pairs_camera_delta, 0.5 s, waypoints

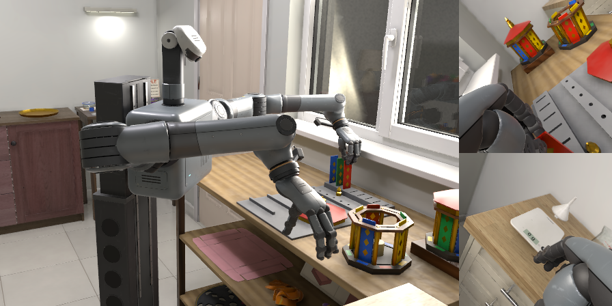R 166 182 995, -2 96 27, 66 21 -72, 96, tips 17 -13 122, 29 106 123, 6 107 125, -18 107 121. L 470 32 1869, 4 98 18, -48 -14 87, 0, tips 17 -39 123, 24 -54 124, 6 -54 124, -13 -40 64. Base. Camera 665, 2 -96 -27

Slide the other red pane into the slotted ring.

R: position x=+0 y=+0 z=+0 | L: position x=-2 y=-34 z=-6 thumb thumb_x=+4 thumb_y=-27 thumb_z=-13 index index_x=-1 index_y=+15 index_z=-7 middle middle_x=+0 middle_y=+15 middle_z=-8 ring ring_x=+0 ring_y=+0 ring_z=-6 | base forward=+0 left=+0 turn_left=+0.0
